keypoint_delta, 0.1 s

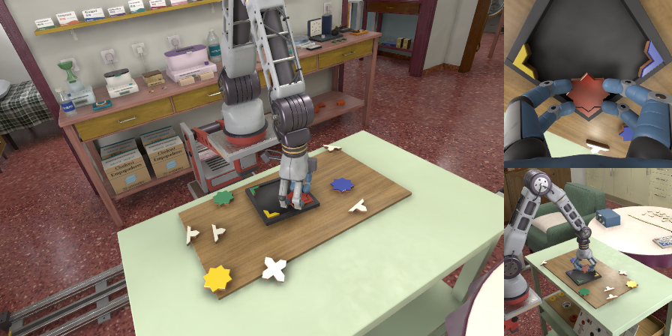R 58 532 603, 0 100 -1, 40 0 92, 40, tips 18 -28 131, 18 28 130, -18 28 131, -18 -28 131. Base. Camera 557, -7 57 82, 99 12 0

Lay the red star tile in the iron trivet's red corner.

R500500500498499496502499504t500498500i500502500m500502500r500498500
